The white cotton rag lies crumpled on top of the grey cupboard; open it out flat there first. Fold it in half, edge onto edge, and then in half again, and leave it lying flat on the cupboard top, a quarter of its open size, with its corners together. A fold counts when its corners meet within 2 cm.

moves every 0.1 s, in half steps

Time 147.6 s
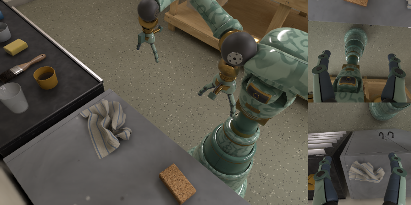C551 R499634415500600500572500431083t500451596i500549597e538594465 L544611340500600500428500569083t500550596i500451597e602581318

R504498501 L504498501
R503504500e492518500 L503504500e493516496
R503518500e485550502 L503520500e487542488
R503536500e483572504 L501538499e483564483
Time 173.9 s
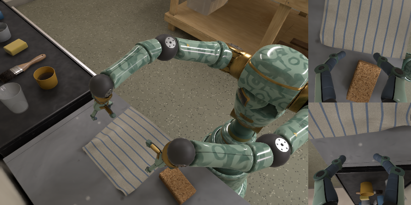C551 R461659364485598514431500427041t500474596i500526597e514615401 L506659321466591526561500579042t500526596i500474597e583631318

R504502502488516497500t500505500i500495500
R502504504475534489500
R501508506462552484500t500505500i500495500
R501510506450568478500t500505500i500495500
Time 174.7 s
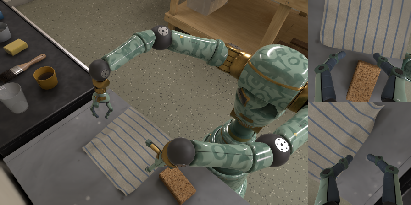C551 R460664365493592461401496510019t500485596i500515597e511620421 L506659321466591526561500579042t500526596i500474597e583631318

R513530509467590506500t500505500i500495500
R513532507471588509500t500505500i500495500
R514526504475572507500t500505500i500495500
R512518501481554506500t500504500i500495500
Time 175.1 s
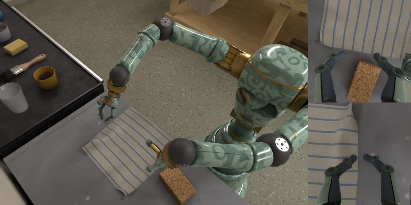C551 R462670366466583456419498559009t500491596i500511597e514619434 L506659321466591526561500579042t500526596i500474597e583631318

R508510503490530503500t500505498i500493497
Rt500501500i500497500
R504498502500502500500t500506497i500491496
R504498500t500499501i500502501
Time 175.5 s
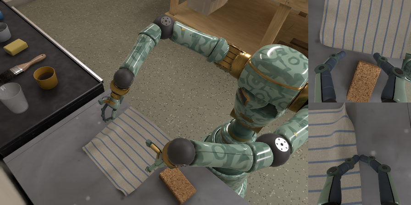C551 R462672367459581457427500569000t500495595i500504595e515618435 L506659321466591526561500579042t500526596i500474597e583631318

Ri500502501
R504498498
R507506491500502502500
R510514479498506502500
R512524467498508504500
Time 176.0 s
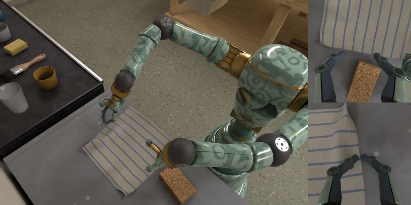C551 R463673365458580458429500570002t500493596i500506597e514617433 L506659321466591526561500579042t500526596i500474597e583631318

R508528461498508504500
R496522461498504504500
R484514466496502504500
R479506472496502504500
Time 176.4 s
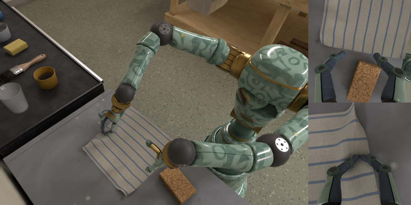C551 R461679356455578457431500573002t500493596i500506597e512618423 L506659321466591526561500579042t500526596i500474597e583631318

R477500473495502506500
R477498473495502506500
R477498473495502506500
R479498476495504506500
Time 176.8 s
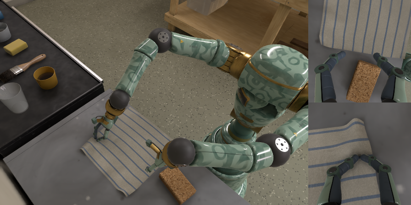C551 R455679351451575456433500574002t500493596i500506597e511620416 L506659321466591526561500579042t500526596i500474597e583631318

R479498476495504506500
R479498476495502506500
R477498475495502508500
R477498475495502506500e503518456
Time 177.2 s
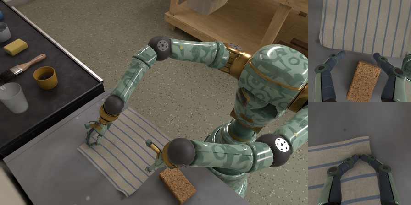C551 R449679345447572454434500575002t500493596i500506597e511623409 L506659321466591526561500579042t500526596i500474597e583631318

R481496476495502506500t500494500i500506500e508506449
R486482482495502506500t500488500i500512500e506502464
R495466491498500504500t500495500i500505500e504496486
R507452507502492500500t500487500i500514500e500488516
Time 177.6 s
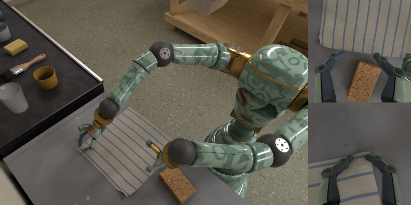C551 R445677341445569453435500576016t500485597i500513597e512623403 L506659321466590526561500579042t500526596i500474597e583631318

R520444520511482495500t500489500i500512500
R530448536523462488500t500490500i500511500
R537458546534440482500
R541466551541426478500
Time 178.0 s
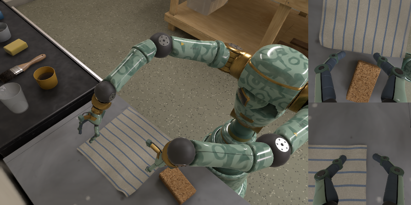C551 R450666348463580452417496556040t500474597i500525597e511621412 L506659321466591526561500579042t500526596i500474597e583631318

R543470549543422479500
R540478539546422487500
R537486530547422497500
R534492524546422507500
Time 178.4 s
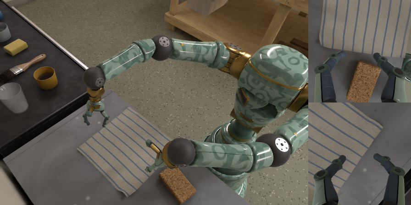C551 R458662356495595470400495501042t500474597i500526597e512621407 L506659321466591526561500579042t500526596i500474597e583631318

R530494519545420513500
R528496517545420515500
R528498517543424513500
R525498513535438512500
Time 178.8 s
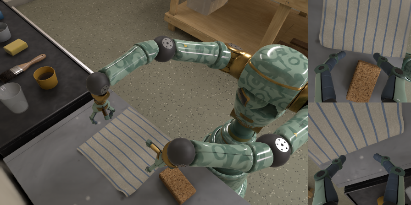C551 R463661360495600499417495444042t500474597i500526597e513617403 L506659321466591526561500579042t500526596i500474597e583631318

R519498510525454509500
R513498507513476506500
hold
R504498500500500500500
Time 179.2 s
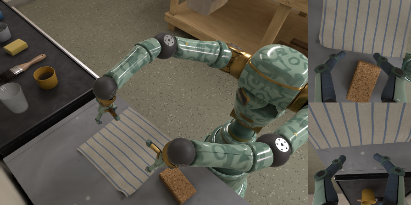C551 R465662362490599510431500428042t500474597i500526597e513615404 L506659321466591526561500579042t500526596i500474597e583631318

hold
hold
R513500511491500509500
R523502525478498518500
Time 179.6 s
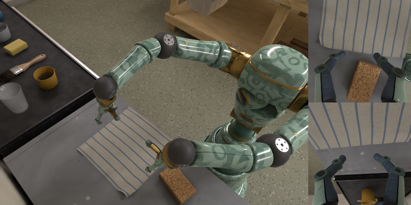C551 R465662362487599508431497428042t500474597i500526597e513615407 L506659321466590526561500579042t500526596i500474597e583631318

R538502540465496526500
R547504547456496533500
R555508550450496537500
R561510553443494540500
